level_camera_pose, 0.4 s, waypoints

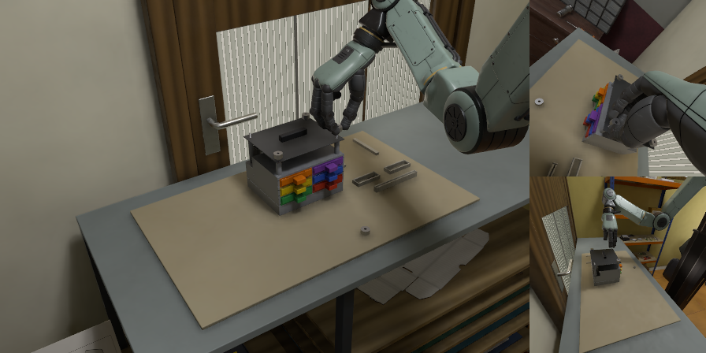R 128 480 956, 0 100 0, -94 0 -34, 8, tips 19 43 148, 31 70 150, 8 70 150, -13 51 68. Base. Camera 654, -3 53 85, 100 6 0
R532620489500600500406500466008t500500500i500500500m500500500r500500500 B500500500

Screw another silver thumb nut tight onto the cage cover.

R532622489500600500406500467000t501511497i499494498m500495497r500499501
